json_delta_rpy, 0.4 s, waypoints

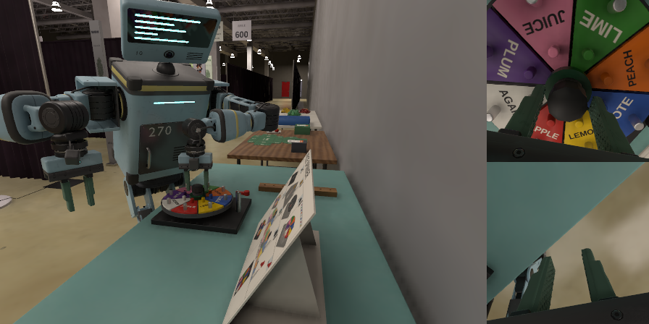R 419 -393 169, 0 0 -100, 13 -99 0, 32. L 345 -31 99, 1 0 -100, 63 78 0, 52. Base. Camera 1121 -467 433, -74 62 -27, 64 77 0

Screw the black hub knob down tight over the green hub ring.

{"right": {"position": {"x": 0.0, "y": 0.0, "z": -0.2}}, "left": {"position": {"x": 0.1, "y": 0.1, "z": -0.8}, "rotation": {"roll": -0.4, "pitch": 0.3, "yaw": 52.3}}, "base": {"forward": 0.0, "left": -0.2, "turn_left": 0.0}}
